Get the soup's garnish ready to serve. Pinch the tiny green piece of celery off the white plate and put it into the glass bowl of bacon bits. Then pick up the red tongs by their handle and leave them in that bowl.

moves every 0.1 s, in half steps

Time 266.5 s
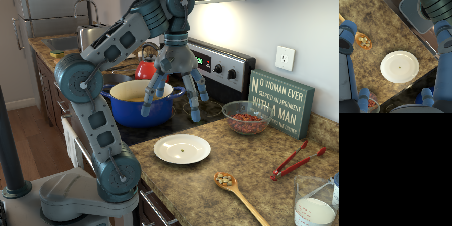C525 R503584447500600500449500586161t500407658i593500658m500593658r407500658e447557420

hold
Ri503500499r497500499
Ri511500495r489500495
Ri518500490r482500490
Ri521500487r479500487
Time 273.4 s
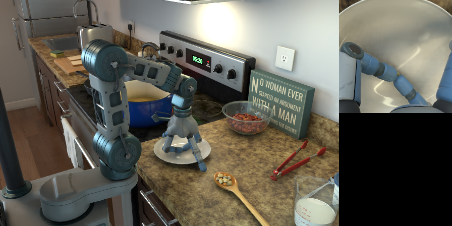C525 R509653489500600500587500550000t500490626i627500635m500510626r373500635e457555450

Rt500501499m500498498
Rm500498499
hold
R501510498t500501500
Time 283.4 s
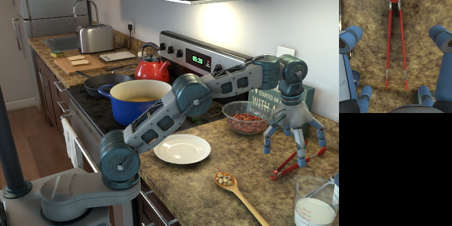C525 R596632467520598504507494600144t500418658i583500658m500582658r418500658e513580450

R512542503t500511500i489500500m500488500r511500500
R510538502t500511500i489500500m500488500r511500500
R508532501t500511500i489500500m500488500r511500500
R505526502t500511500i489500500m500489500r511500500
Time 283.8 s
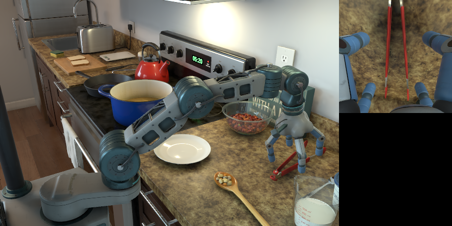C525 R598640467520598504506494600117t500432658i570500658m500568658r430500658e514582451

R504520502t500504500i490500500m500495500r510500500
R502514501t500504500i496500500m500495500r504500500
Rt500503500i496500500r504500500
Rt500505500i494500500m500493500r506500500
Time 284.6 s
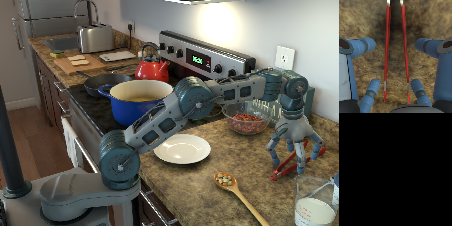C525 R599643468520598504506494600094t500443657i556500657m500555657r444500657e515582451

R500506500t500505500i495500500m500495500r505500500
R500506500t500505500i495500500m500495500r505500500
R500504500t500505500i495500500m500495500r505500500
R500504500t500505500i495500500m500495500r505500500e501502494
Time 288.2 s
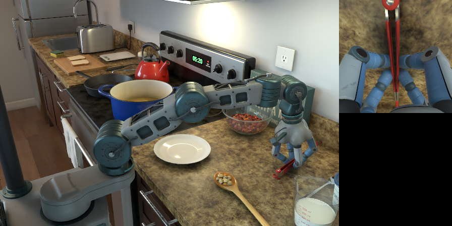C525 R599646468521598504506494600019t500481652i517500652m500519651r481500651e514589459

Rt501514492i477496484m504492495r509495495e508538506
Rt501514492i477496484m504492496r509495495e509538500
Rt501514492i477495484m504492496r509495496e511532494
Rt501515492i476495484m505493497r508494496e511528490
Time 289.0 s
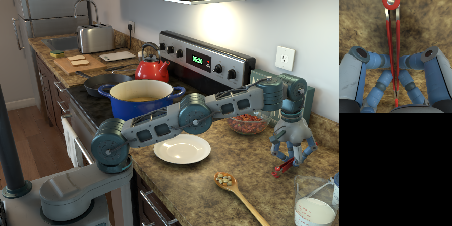C525 R598644467521598504506495600018t500481652i517500651m500518651r481500651e516598458

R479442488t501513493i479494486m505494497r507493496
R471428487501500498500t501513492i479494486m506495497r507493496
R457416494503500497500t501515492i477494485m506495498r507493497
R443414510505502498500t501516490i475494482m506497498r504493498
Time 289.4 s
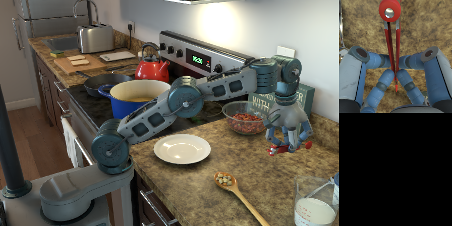C525 R590627466522597505507493600016t500481652i517500651m500516650r484500650e510584456

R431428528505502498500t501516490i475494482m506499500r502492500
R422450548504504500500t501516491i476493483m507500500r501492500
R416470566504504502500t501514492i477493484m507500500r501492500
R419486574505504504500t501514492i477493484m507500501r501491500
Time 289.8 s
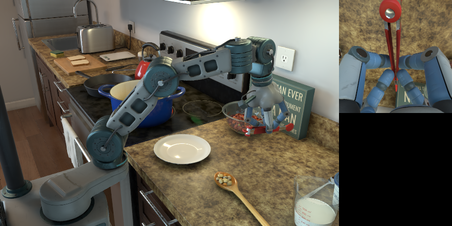C525 R574618477523597508510490599017t500481652i517500651m500517650r483500650e493571462

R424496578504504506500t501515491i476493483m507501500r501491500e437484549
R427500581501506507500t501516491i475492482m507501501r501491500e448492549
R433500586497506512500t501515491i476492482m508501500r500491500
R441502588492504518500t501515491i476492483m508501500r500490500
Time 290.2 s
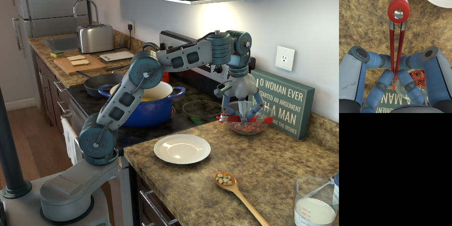C525 R560617492519598508514489598017t500481652i517500651m500517651r482500651e482569473

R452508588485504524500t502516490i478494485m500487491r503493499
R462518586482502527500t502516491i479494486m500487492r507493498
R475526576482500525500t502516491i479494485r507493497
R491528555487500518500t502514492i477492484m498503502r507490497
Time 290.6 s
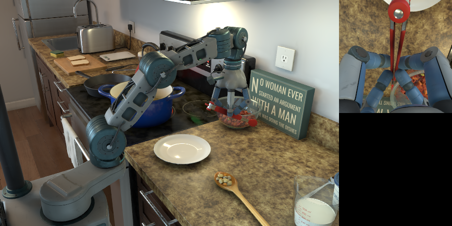C525 R552621511499600494518506598012t500481652i516500651m500512647r480500652e489572482

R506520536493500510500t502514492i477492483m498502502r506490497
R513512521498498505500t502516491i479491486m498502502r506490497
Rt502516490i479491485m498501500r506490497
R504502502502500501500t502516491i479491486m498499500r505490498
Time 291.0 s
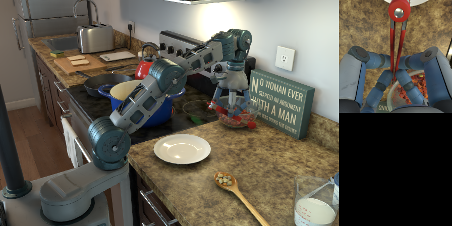C525 R553623514496600492518509598014t500481652i516500651m500513648r480500652e496579486

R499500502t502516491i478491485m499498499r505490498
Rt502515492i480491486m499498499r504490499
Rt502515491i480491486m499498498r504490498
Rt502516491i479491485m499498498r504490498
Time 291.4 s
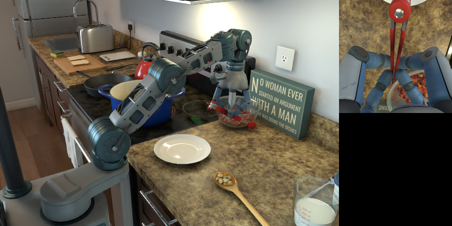C525 R553623515496600492518509598013t500481652i516500651m500513648r480500652e496579486

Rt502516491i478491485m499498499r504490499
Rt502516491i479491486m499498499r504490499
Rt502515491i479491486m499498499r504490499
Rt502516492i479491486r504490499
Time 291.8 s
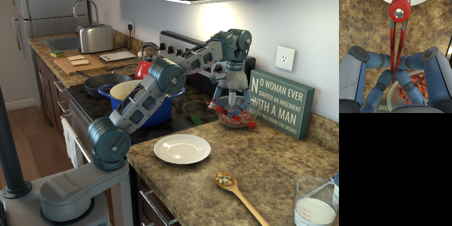C525 R553623515496600492518509598013t500481652i516500651m500512647r480500652e496579486

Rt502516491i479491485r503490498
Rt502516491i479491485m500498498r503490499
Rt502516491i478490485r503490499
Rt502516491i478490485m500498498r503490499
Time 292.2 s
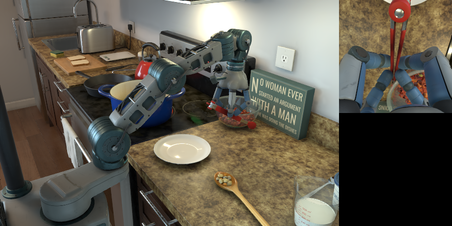C525 R553623515496600492518509598013t500481652i516500651m500512646r480500652e496579486

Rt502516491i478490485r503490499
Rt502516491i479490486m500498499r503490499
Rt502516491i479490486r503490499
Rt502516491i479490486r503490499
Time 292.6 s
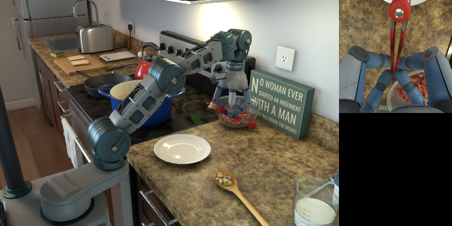C525 R553623515496600492518509598013t500481652i516500651m500512646r480500652e496579486

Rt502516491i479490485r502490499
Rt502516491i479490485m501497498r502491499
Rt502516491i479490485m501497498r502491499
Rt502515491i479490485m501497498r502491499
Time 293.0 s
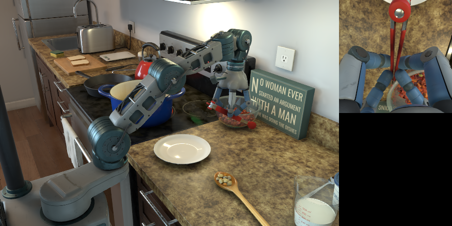C525 R553623515496600492518509598012t500481652i516500651m500512646r480500652e496579486

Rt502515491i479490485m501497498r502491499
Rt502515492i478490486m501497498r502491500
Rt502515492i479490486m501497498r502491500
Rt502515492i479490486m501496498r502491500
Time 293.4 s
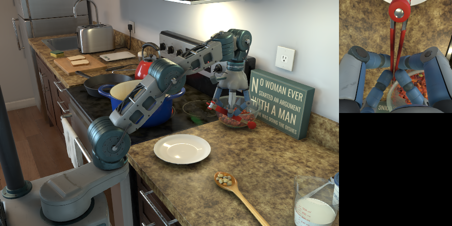C525 R553623515496600492518509598012t500480653i516500651m500512646r480500652e496579486

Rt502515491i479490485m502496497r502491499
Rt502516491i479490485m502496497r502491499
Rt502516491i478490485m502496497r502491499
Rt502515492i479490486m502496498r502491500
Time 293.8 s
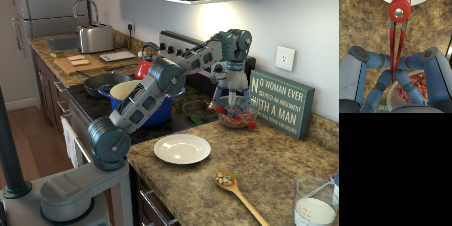C525 R553623515496600492518509598012t500480653i516500651m500512646r480500652e496579486

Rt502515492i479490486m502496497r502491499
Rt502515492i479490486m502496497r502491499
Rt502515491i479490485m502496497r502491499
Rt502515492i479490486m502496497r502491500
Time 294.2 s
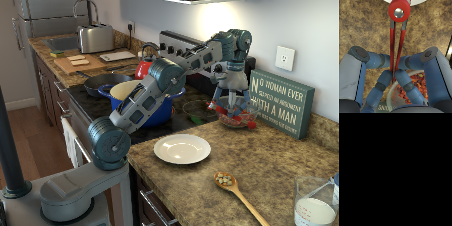C525 R553623515496600492518509598012t500480653i516500651m500511646r480500652e496579486

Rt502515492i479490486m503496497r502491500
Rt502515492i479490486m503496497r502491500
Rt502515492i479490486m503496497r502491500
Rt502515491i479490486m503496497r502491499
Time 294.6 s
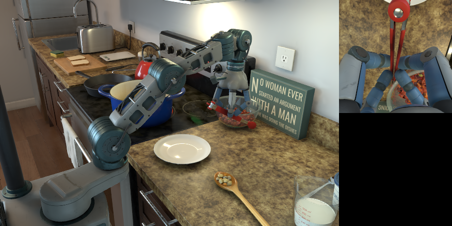C525 R553623515496600492518509598012t500480653i516500651m500511645r480500653e496579486

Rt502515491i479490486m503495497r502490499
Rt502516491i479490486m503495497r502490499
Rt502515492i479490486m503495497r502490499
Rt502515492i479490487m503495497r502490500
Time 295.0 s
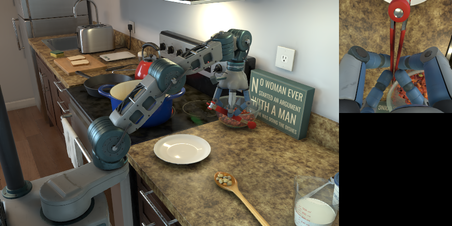C525 R553623515496600492518509598012t500480653i516500651m500511645r480500652e496579486

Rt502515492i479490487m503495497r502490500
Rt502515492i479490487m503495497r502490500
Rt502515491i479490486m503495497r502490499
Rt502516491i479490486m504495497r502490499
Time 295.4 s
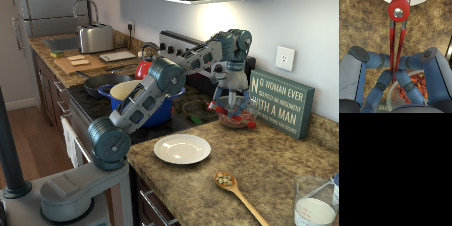C525 R553623515496600492518509598012t500480653i516500651m500511645r480500653e496579486

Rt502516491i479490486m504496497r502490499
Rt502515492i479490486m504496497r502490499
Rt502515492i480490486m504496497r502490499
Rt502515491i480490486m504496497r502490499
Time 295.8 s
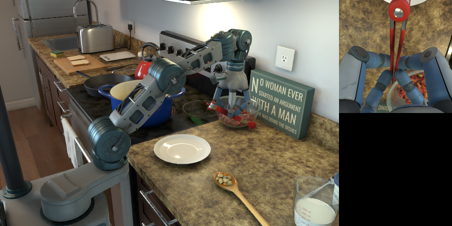C525 R553624515495600492518509598012t500480653i516500651m500511645r479500652e496579486

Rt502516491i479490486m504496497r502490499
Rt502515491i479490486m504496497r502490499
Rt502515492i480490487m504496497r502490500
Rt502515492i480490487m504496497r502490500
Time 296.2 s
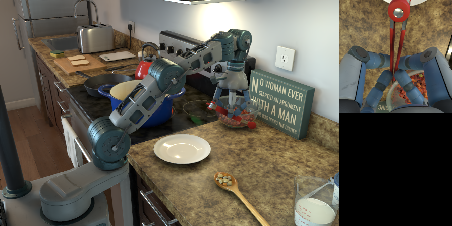C525 R553624515495600492518509598012t500480653i515500651m500511645r479500652e496579486

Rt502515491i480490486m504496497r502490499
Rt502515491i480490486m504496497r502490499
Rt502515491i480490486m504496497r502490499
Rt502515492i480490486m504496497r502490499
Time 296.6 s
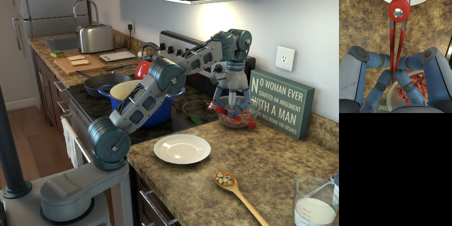C525 R553624515496600492518509598012t500480653i515500651m500511645r479500652e496579486

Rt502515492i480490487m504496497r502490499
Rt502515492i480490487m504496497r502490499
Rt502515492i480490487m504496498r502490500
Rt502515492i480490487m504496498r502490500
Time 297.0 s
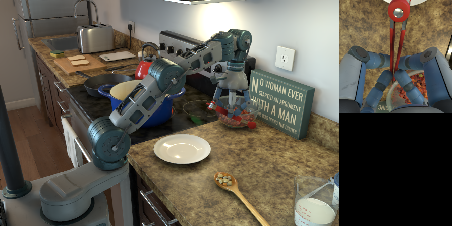C525 R553624515495600492518509598012t500480653i515500651m500511645r479500652e496579486

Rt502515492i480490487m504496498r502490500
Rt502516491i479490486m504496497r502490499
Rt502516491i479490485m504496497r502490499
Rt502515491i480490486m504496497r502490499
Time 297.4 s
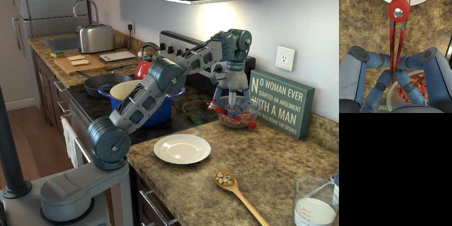C525 R553623515496600492518508598012t500480653i515500651m500511645r479500652e496579486

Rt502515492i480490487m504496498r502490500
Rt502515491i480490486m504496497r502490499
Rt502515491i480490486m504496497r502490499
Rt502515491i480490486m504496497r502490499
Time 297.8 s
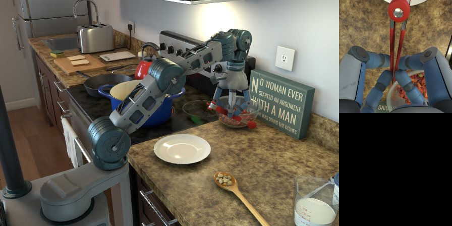C525 R553624515496600492518508598012t500480653i515500651m500511645r479500652e496579486

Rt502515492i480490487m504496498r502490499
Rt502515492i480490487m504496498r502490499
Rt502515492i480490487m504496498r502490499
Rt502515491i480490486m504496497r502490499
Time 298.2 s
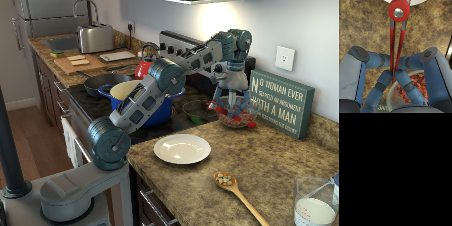C525 R553624515496600492518509598012t500480653i515500651m500511645r479500652e496579486

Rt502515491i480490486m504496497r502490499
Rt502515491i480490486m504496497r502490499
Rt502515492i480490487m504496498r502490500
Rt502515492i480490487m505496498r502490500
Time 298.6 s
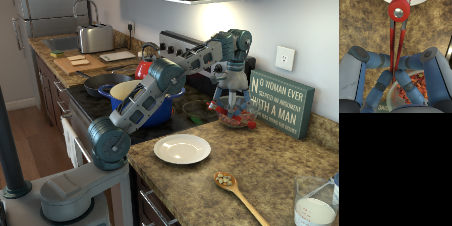C525 R553624515495600492518509598012t500480653i515500651m500511645r479500652e496579486

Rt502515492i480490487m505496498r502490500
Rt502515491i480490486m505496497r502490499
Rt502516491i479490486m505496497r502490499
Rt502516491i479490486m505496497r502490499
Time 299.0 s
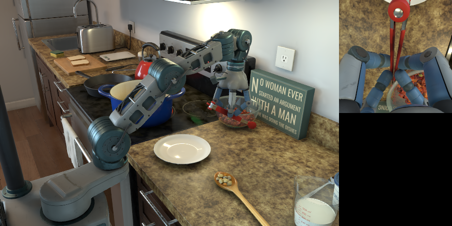C525 R553623515496600492518508598012t500480653i515500651m500511645r479500652e496579486

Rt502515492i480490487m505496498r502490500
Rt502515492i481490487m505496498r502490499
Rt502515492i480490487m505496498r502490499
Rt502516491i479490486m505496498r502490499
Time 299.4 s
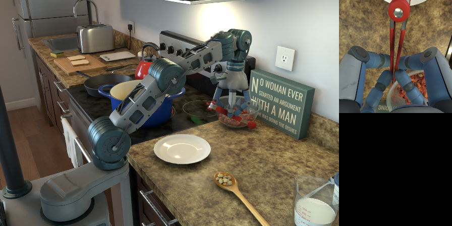C525 R553623515496600492518508598012t500480653i515500651m500511645r479500652e496579486

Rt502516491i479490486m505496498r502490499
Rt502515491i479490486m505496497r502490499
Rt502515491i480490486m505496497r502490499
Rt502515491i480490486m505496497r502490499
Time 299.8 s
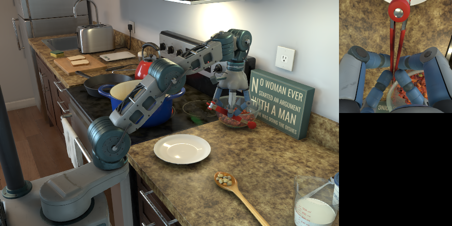C525 R553624515496600492518508598012t500480653i515500651m500511645r479500652e496579486

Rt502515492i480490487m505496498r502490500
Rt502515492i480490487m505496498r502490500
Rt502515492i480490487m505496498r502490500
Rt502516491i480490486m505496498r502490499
